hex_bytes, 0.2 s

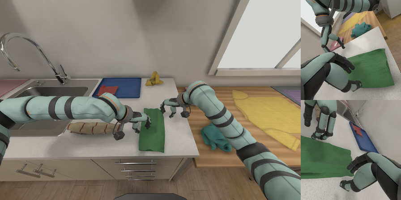R 85 399 326, -6 100 -4, -73 -2 68, 31, tips 13 18 105, 18 61 105, 3 61 105. L -34 397 238, 5 100 -5, -85 2 -53, 31, tips 13 -18 104, 18 -61 105, 3 -61 105. Base. Head 0 35. Camera 1364, 0 68 73, 100 0 0

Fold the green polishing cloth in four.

8497ED8147D68108EB9D18008008008008008008008008007B27ED80E81A8156F69D1800800800800800800800800800800800800800800
